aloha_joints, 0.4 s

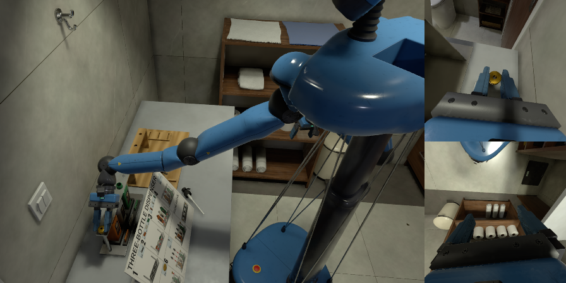R joints 5 -39 143 0 -90 22, 250 -231 959, 24 -2 -97, 45 89 9, 94. L joints 48 49 31 -50 -82 -84, 359 783 991, -55 53 -65, 70 72 0, 27. Torso joints 775. Base. Camera -352 888 1979, 56 -49 -67, -64 -77 2
[0.842, 0.849, 0.546, -0.880, -1.429, -1.463, 0.29, 0.090, -0.682, 2.498, 0.003, -1.574, 0.389, 1.00, 0.775, 0.000, 0.000, 0.000]

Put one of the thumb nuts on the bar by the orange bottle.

[0.842, 0.855, 0.530, -0.880, -1.422, -1.456, 0.43, 0.087, -0.681, 2.498, 0.001, -1.575, 0.392, 1.00, 0.775, 0.000, 0.000, 0.000]
